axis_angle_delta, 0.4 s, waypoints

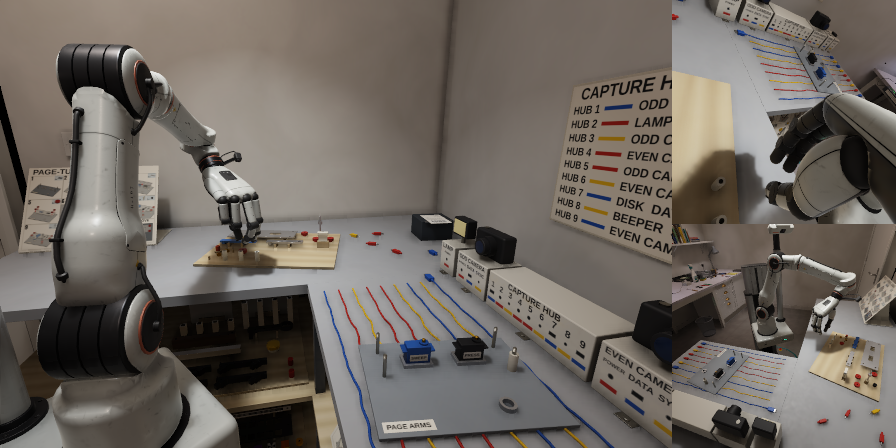R 442 260 110, 1 -2 -100, 7 -100 2, 22, tips 21 45 177, 34 89 178, 9 88 178, -14 57 94, -30 55 85. Base. Camera -17 -500 380, 71 65 -27, 67 -74 0

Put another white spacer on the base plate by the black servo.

position: -0.8 10.5 -1.5; rotation: 0.04 0.05 -1.00 13.5; thumb: 0.1 0.0 0.0; index: -0.1 0.0 -0.1; middle: 0.0 0.0 0.0; ring: 0.0 0.0 0.0; little: 0.0 0.0 0.0
base: 0.0 0.0 0.0
